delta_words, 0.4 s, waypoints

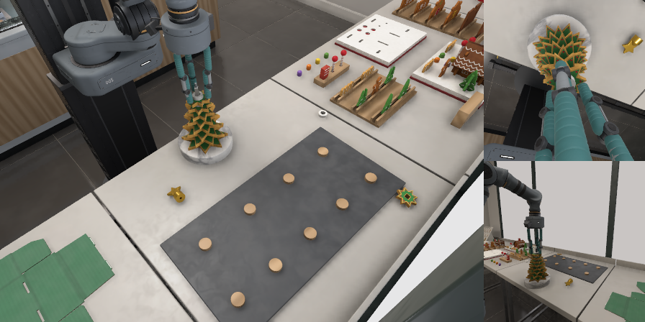R -132 529 672, 0 100 0, 36 0 -93, 40. Base. Camera 725, -3 77 64, 100 3 0

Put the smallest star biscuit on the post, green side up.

R up 57 B500500500
